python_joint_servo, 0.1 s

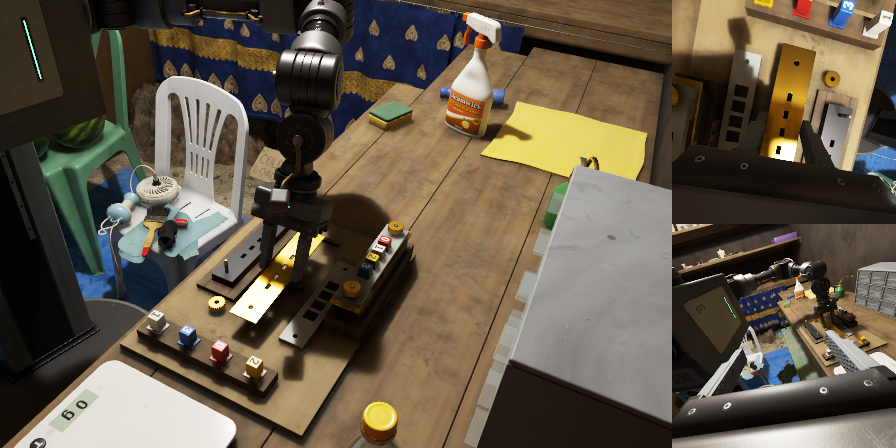R joints 32 61 11 127 -65 51 -98, 365 -263 331, -4 98 -20, 100 3 -2, 110. L joints 92 37 -98 98 -64 6 -105, 564 182 60, 8 -34 -94, -97 -23 0, 46. Torso joints 623. Camera 1031 -273 655, -49 62 -61, 76 65 5
right.servo_j([0.553, 1.060, 0.197, 2.209, -1.137, 0.892, -1.707])
right.gripper.move(0.110)
left.servo_j([1.611, 0.639, -1.703, 1.703, -1.115, 0.106, -1.825])
left.gripper.move(0.046)
torso.move(0.623)

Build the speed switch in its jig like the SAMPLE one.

right.servo_j([0.555, 1.059, 0.195, 2.208, -1.137, 0.890, -1.708])
left.servo_j([1.632, 0.724, -1.670, 1.848, -1.135, 0.109, -1.759])
left.gripper.move(0.036)
